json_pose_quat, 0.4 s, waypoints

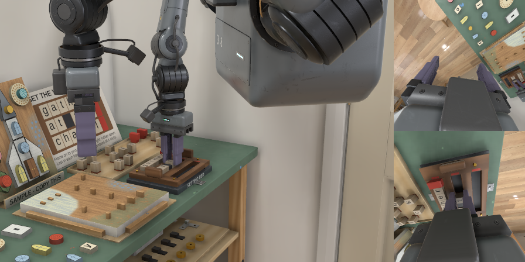R 107 -516 47, 0 0 -100, -78 63 0, 19. L 317 -46 268, 0 0 -100, 0 -100 0, 94. Base. Camera 319 927 587, -18 -94 -31, -98 19 0
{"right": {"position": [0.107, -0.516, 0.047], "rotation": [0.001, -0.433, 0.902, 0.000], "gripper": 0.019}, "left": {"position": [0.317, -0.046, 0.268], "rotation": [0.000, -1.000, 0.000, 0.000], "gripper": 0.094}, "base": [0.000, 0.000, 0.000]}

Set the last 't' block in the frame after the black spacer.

{"right": {"position": [0.107, -0.515, 0.045], "gripper": 0.030}}
